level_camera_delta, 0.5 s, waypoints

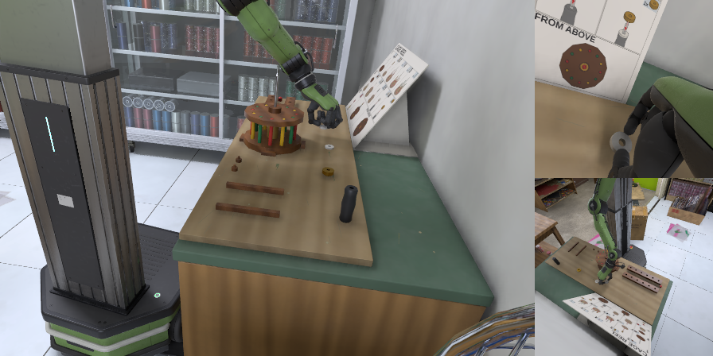R 199 384 1048, 7 100 5, 86 -4 -50, 11, tips 17 28 107, 18 63 108, 6 44 68, -10 41 61. Base. Camera 1169, 3 48 88, 100 -7 0

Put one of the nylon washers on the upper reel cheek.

R445420561499461498489t500502499i501495498m500500499r500500500 B500500500
